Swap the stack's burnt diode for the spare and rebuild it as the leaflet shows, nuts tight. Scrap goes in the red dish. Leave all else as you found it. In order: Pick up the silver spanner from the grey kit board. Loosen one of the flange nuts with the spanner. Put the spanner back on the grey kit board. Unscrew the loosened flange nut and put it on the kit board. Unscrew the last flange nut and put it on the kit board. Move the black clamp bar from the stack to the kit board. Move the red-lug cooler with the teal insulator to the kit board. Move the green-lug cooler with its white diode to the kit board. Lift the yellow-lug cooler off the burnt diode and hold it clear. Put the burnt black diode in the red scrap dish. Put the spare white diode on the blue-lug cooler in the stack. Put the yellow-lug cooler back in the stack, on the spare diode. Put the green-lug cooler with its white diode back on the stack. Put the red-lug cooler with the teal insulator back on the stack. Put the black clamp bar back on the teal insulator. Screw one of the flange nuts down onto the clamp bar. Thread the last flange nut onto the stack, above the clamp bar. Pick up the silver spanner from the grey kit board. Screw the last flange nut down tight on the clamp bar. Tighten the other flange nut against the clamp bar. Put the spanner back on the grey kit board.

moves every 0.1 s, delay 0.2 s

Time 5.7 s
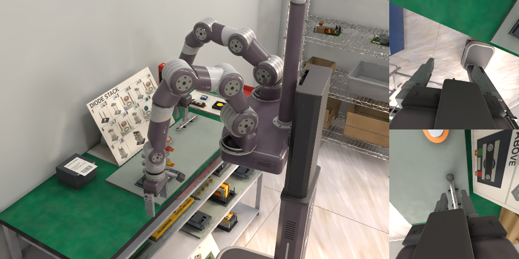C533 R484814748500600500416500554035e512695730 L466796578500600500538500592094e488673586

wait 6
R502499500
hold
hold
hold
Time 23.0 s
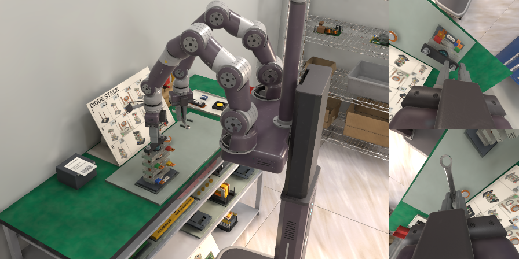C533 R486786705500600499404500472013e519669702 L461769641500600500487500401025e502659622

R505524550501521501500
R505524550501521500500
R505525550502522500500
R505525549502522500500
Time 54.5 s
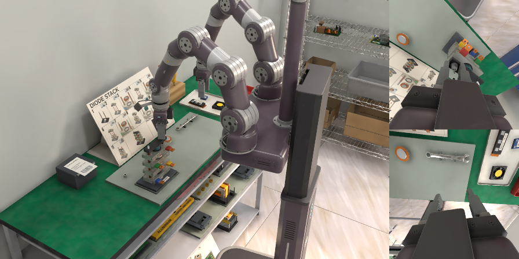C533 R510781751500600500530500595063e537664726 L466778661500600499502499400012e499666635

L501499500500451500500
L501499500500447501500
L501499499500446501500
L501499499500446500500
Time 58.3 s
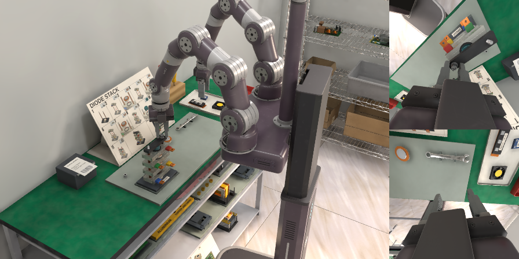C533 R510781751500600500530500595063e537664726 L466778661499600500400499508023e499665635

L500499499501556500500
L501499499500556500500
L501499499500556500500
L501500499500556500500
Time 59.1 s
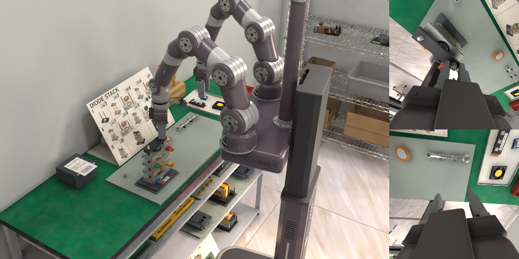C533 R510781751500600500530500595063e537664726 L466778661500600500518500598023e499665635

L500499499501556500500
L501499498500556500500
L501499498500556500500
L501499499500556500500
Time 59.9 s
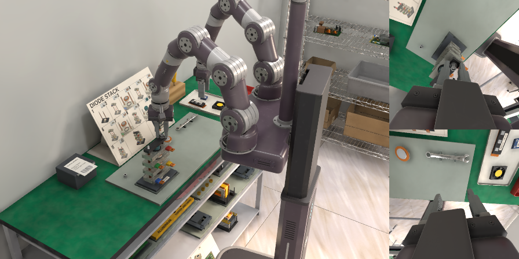C533 R510781751500600500530500595063e537664726 L466778661500600499596500473023e499665635

L501499499500556500500
L501499499500556500500
L501499499501553500500
L501499499501533500500
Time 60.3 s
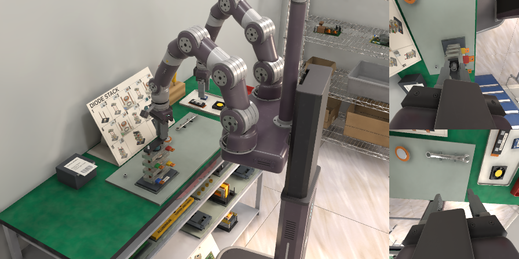C533 R510781751500600500530500595063e537664726 L466778661500600499545499411023e499665635

L501499499500512500500
hold
L500500499
L500500499500498500477
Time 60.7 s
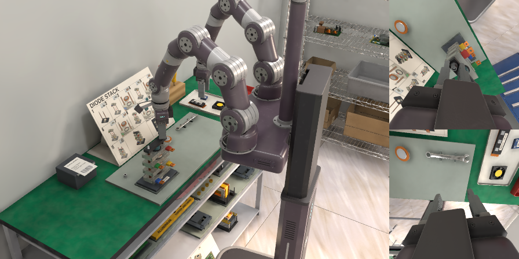C533 R510781751500600500530500595063e537664726 L466778661500600500516500401023e499665635

L501499499500487500500
L501499500500474501500
L501499500500460501500
L501499500500449500500
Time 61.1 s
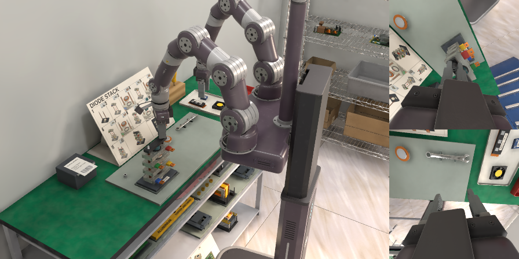C533 R510781751500600500530500595063e537664726 L466778661500600499535499406012e499665635

L501499499500444500500
L501499499500444500500
L501499499500444500500
L501499499500444500500
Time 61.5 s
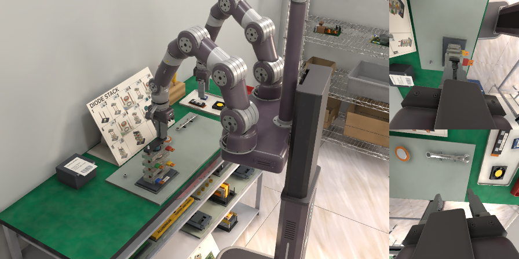C533 R510781751500600500530500595063e537664726 L466778661500600500591500459012e499665635

L501499499500444500500
L501499499499443500500
L501499499499443500500
L501499499500444500500
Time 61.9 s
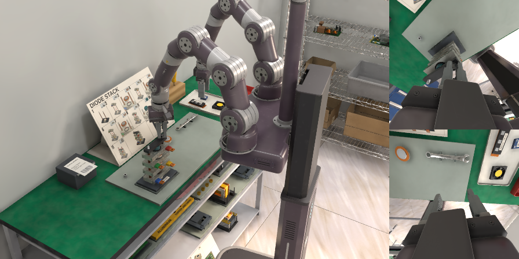C533 R510781751500600500530500595063e537664726 L466778661500600500592500540012e499665635

L501499500500444500500
L502499500500444500500
L502499500500444500500
L502499500500444500500
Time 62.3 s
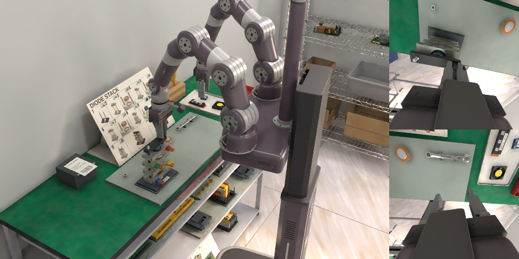C533 R510781751500600500530500595063e537664726 L466778661500600500532500595012e499665635

L502499500500444500500
L502499500500443500500
L502499500500443500500
L501499500500444500500
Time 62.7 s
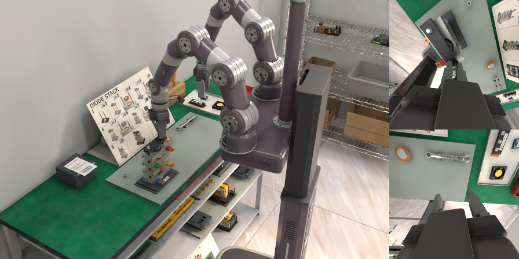C533 R510781751500600500530500595063e537664726 L466778661500600500451500587012e499665635

L501499500499444500500
L501499500499444500500
L501499500500444500500
L501499500500444500500
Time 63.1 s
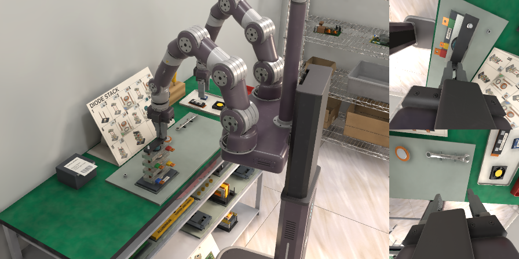C533 R510781751500600500530500595063e537664726 L466778661500600500403500523012e499665635

L501499500500443500500
L501499500500447501500
L501499500500467501500
L501499500500488500500
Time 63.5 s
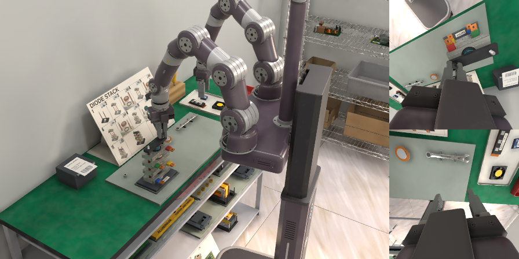C533 R510781751500600500530500595063e537664726 L466778661500600500417500444012e499665635

hold
hold
L501499500500513500511
L501499500500528500500
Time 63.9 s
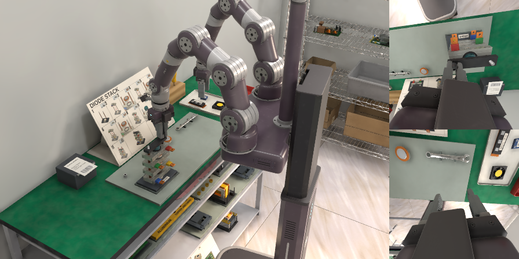C533 R510781751500600500530500595063e537664726 L466778661500600500423500436012e499665635

L501499500500541500500
L501499499500551500500
L501499499501555500500
L501499499501556500500
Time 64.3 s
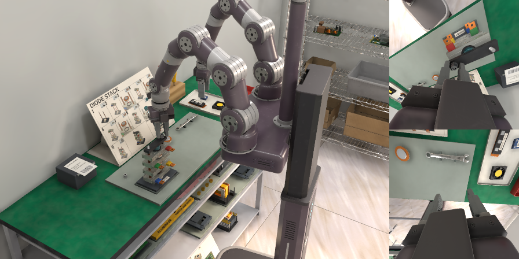C533 R510781751500600500530500595063e537664726 L466778661500600500401500487023e499665635

L500499499500556500500
L500500499500557500500
L501500499500557499500
L501499499500556499500
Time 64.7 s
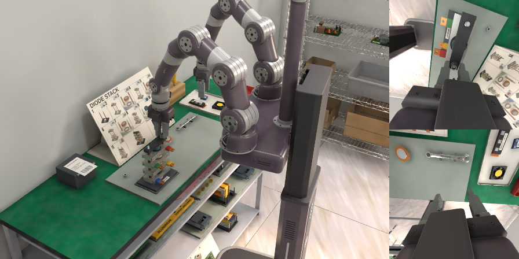C533 R510781751500600500530500595063e537664726 L466778661500600500424500564023e499665635

L501499499500556500500
L501499499501556500500
L501499499501556500500
L501499498500556500500
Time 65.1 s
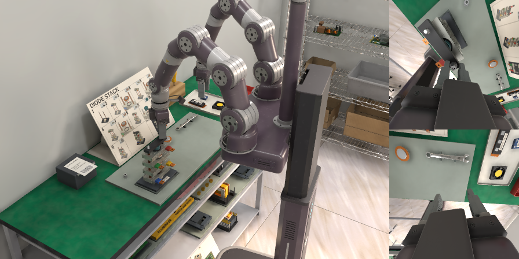C533 R510781751500600500530500595063e537664726 L466778661500600500497500600023e499665635

L501500498500556500500
L500500499500556500500
L500499499500556500500
L501499499500556500500
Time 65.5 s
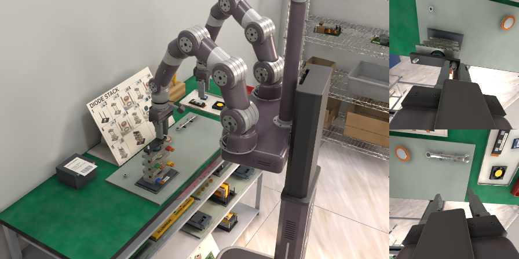C533 R510781751500600500530500595063e537664726 L466778661500600500571500570023e499665635

L501499499500556500500
L501499499500556500500
L501499499500556500500
L501499499500556500500
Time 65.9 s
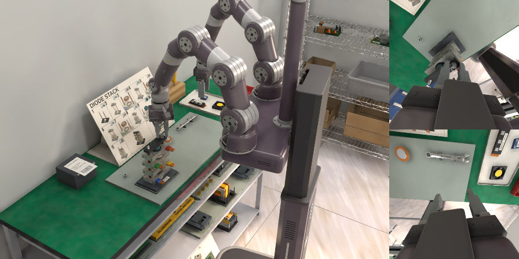C533 R510781751500600500530500595063e537664726 L466778661500600500600500494023e499665635

L500500499501556500500
L500500499501557500500
L501499499500557500500
L501499499500552500500
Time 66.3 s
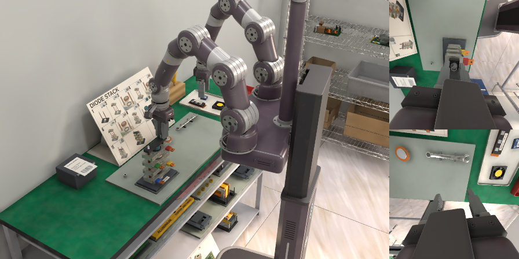C533 R510781751500600500530500595063e537664726 L466778661500600500562500422023e499665635

L501499499500533500500
hold
hold
hold
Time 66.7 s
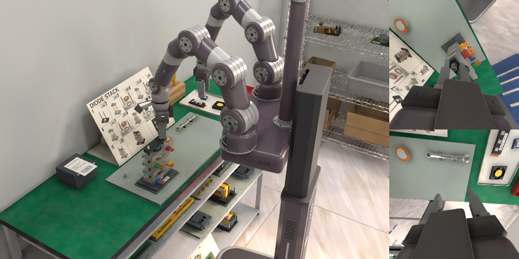C533 R510781751500600500530500595063e537664726 L466778661500600499517499401023e499665635

L500499499500487500477
L500499499500473500500
L500499500500459501500
L501499500500449501500
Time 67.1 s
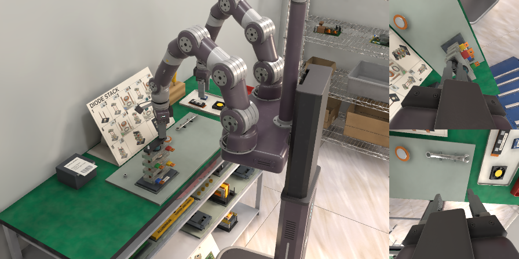C533 R510781751500600500530500595063e537664726 L466778661500600499535499406012e499665635

L501499499500445500500
L501499499500444500500
L501499499500444500500
L501499499500444500500
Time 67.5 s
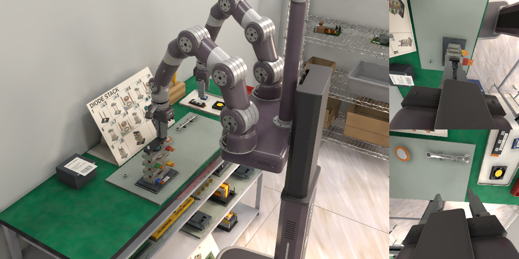C533 R510781751500600500530500595063e536664726 L466778661500600499591500459012e499665635

L501499499500443500500
L501499499500443500500
L501499499500444500500
L501499499500444500500
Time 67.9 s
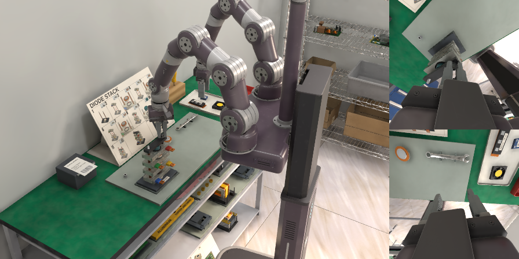C533 R510781751500600500530500595063e537664726 L466778661500600500592500540012e499665635

L501499499500444500500
L502499499499444500500
L502499500499444500500
L502499500500444500500
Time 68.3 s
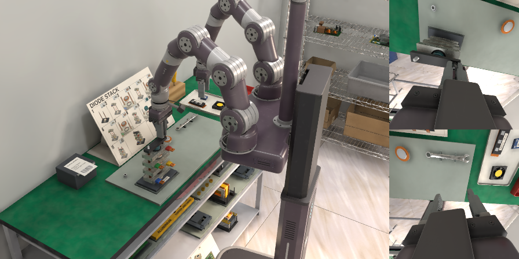C533 R510781751500600500530500595063e537664726 L466778661500600500532500595012e499665635

L502499500500444500500
L502499500500444500500
L502499500500444500500
L501499500500443500500
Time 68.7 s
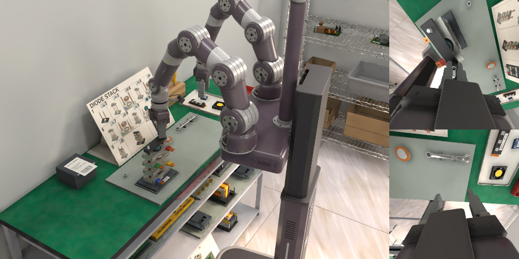C533 R510781751500600500530500595063e537664726 L466778661500600500451500587012e499665635

L501499500500443500500
L501499500500444500500
L501499500500444500500
L501499500499444500500
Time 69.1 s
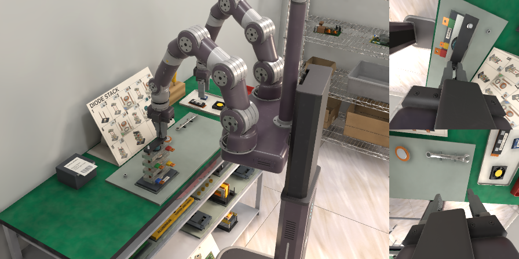C533 R510781751500600500530500595063e537664726 L466778661500600501403500522012e499665635

L501499500499444500500
L501499500500448500500
L501499500500467500500
L501499500500488500500
